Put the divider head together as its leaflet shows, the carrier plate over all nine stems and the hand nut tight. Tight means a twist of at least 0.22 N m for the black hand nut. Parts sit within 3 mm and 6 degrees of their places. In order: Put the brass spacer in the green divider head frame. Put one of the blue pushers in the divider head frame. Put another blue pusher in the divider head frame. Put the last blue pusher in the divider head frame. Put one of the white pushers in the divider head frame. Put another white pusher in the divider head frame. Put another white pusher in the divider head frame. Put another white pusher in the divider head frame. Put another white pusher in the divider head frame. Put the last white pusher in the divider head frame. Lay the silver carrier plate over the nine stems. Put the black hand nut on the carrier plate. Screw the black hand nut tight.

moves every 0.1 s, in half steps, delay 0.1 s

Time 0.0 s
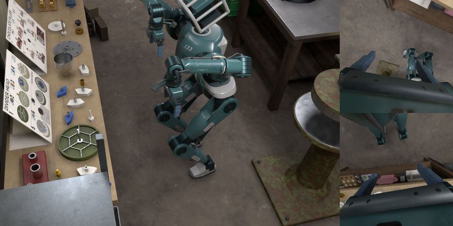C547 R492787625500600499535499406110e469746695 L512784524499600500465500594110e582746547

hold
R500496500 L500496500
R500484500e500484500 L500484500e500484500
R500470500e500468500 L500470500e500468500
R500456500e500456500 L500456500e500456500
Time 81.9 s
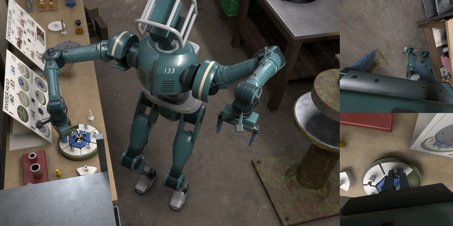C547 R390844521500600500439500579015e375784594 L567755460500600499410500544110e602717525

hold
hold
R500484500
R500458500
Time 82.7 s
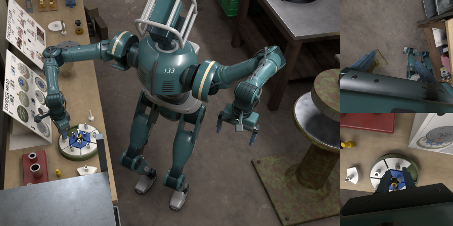C547 R391831520500600500442500581033e374780593 L567755460500600499410500544110e602717525

R574462413500522500500e524486394
R579484407500520500500
R581502406500520500500
R580516404500522500500
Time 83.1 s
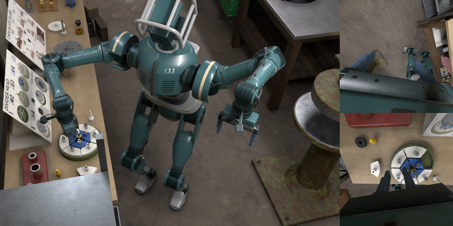C547 R405822504500600500454500589033e379777573 L567755460500600499410500544110e602717525

R572536417500520500500
R553556439500518500500
R531566464497514499500
R512562482497510499500
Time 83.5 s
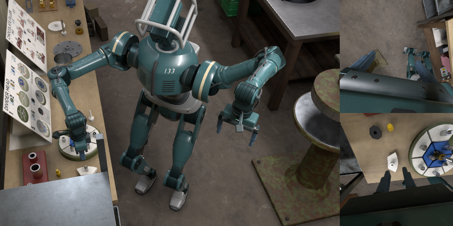C547 R419828487500600501467499595033e390780555 L567755460500600499410500544110e602717525

R502544496498506501500
hold
R500504500
hold
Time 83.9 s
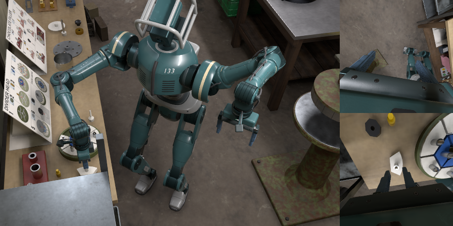C547 R421837485500600500472500596033e392784553 L567755460500600499410500544110e602717525

hold
R498520501501500497500
R498542501
R500554500
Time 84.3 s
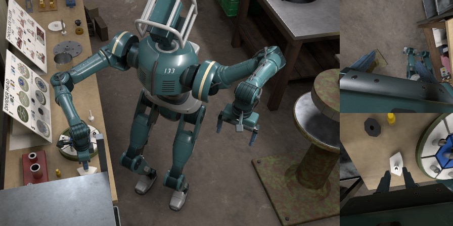C547 R421842485501600500472500596033e392786554 L567755460500600499410500544110e602717525

R502550499
R500532500
hold
R500500500
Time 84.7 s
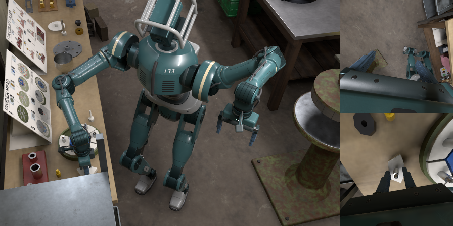C547 R421848485501600500472500596033e392789554 L567755460500600499410500544110e602717525

hold
hold
hold
R500500500500500500467
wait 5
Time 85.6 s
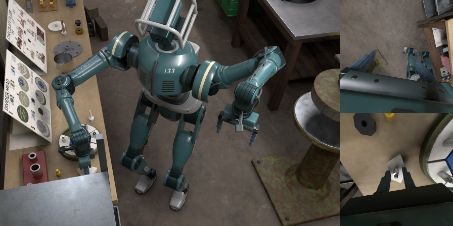C547 R421848485501600500472500596027e392789554 L567755460500600499410500544110e602717525

hold
hold
R500486500
R500458500
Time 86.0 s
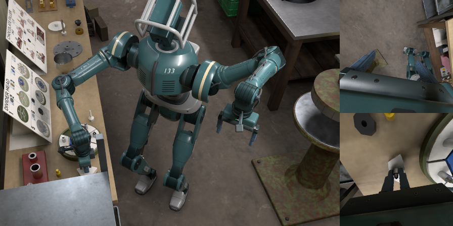C547 R421848485501600500472500596015e392789554 L567755460500600499410500544110e602717525

R499424498498500501500
R499398498
R494388509501498502500
R486386529503492501500
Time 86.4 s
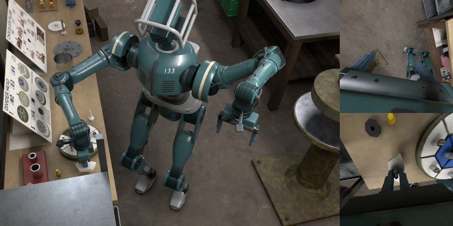C547 R421832485500600499472501596015e391781553 L567755460500600499410500544110e602717525

R472406558500482500500
R456438588500472500500
R445470608502464499500
R443490614502460499500
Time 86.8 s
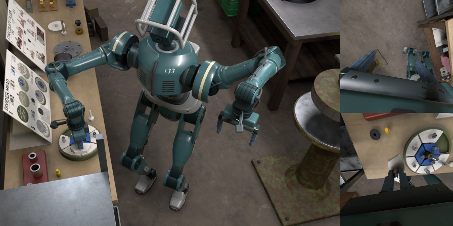C547 R414815498500600499458501591015e381775568 L567755460500600499410500544110e602717525

R444500616502460499500
R443502619502460499500
R444508616502462499500
R445520615502462499500
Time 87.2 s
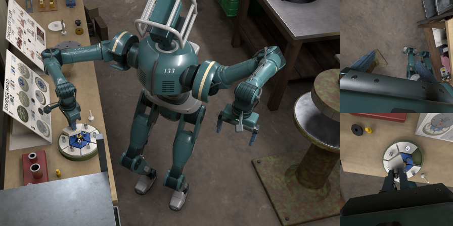C547 R404814519500600499437501578015e375775587 L567755460500600499410500544110e602717525

R457542593502466499500
R472568558501478502500
R488576525501488502500
R496566508
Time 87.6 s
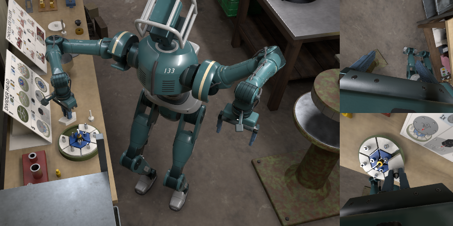C547 R394825539500600500421500561015e374777611 L567754460500600499410500544110e602717525

R501544502
Re499496503
hold
hold
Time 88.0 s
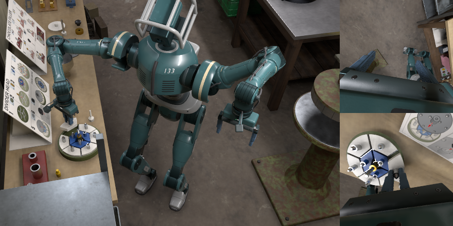C547 R394833539500600500420500560015e374777611 L567754460500600499410500544110e602717525

hold
R502516499
R502532496
R502538496
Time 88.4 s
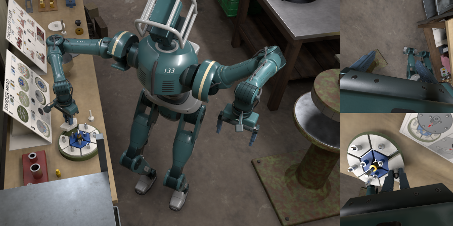C547 R394835539500600500420500560015e374778611 L567755460500600499410500544110e602717525

R501534497
R500532500
R501532502
R501520502
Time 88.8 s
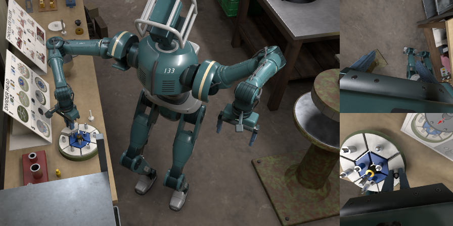C547 R394842539500600500420500560015e374780610 L567755460500600499410500544110e602717525

R500506500
hold
hold
R500500500500500500536
hold
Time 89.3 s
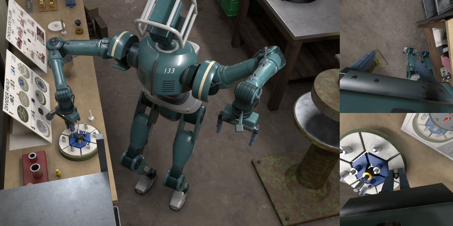C547 R394844539500600500420500560015e375781610 L567755460500600499410500544110e602717525

hold
hold
hold
hold
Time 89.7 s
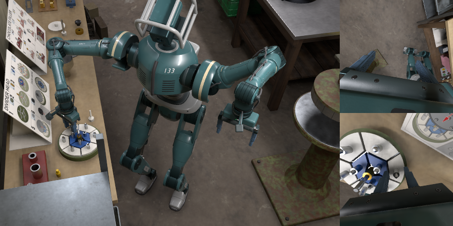C547 R394844539500600500420500560045e375781610 L567755460500600499410500544110e602717525

R500494500
R500470500
R500438500499502498500
R498406504499506498500
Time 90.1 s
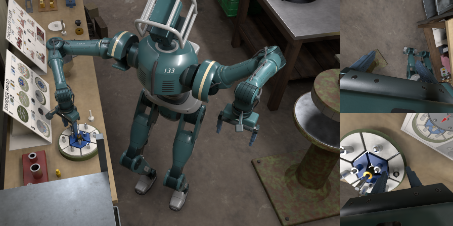C547 R395840539500600500420500560051e374779611 L567755460500600499410500544110e602717525

R493390512500512500500
R480390538502514499500
R466402567502516499500
R452436596500516500500
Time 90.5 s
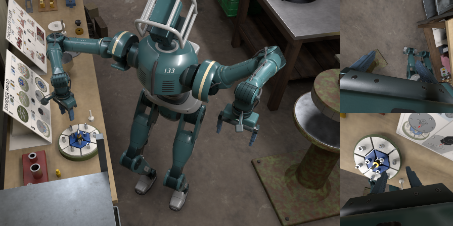C547 R392818544501600499425501566051e376774618 L567755460500600499410500544110e602717525

R444468616500516500500
R441492626502516499500
R441498623502516499500e566486617
R441502626503516501500e575492609
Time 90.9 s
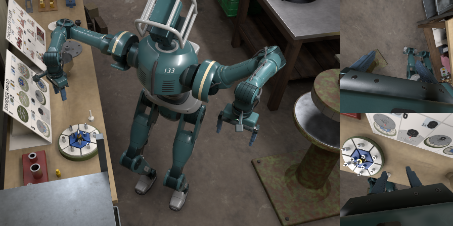C547 R381812568501600499433501575051e387769644 L567755460500600499410500544110e602717525

R443502626501514502500e578496592
R446500627503514501500e578496582
R450500629502516499500
R454500631500516500500
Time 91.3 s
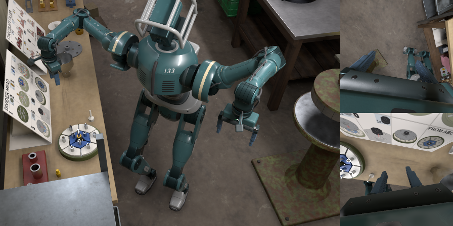C547 R369812594501600499442501581051e403768662 L567754460500600499410500544110e602717525

R461502634501516502500
R467500632501516502500e569504540
R472500633503516501500e564506534
R477500637503516501500e560502527
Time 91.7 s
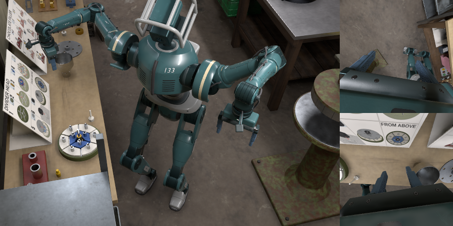C547 R361812622501600499452501588051e418769672 L567755460500600499410500544110e602717525

R482500636503516501500e554496522
R487500637500516500500e546502517
R491500639500516500500e538500513
R496500639503516501500e534500511
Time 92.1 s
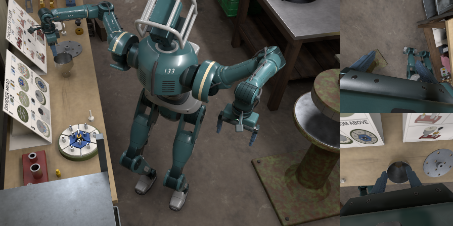C547 R358812650501600499462501592051e428769675 L567754460500600499410500544110e602717525

R500500638503516501500
R502500637503516501500
R500504638502516499500
R501514635500516500500e491504497
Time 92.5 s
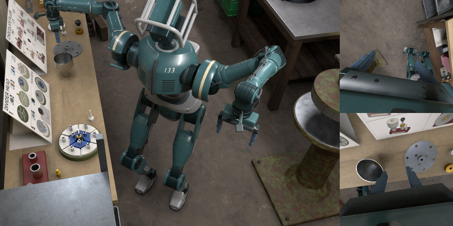C547 R358812679501600499473501596051e431767676 L567755460500600499410500544110e602717525

R501534628501514502500e478516496
R501572597503514501500e479530495
R499602562503514501500e482546495 Le499504498
R498612528503512501500e489556495
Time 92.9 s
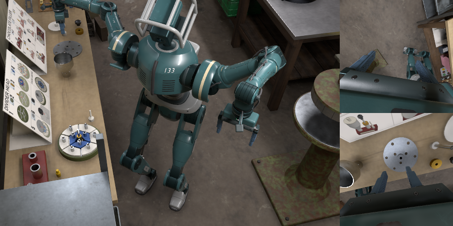C547 R359823702501600499484501599051e427773675 L567755460500600499410500544110e602718525

R496606508501510502500
R497586499
R499560498
R499532498
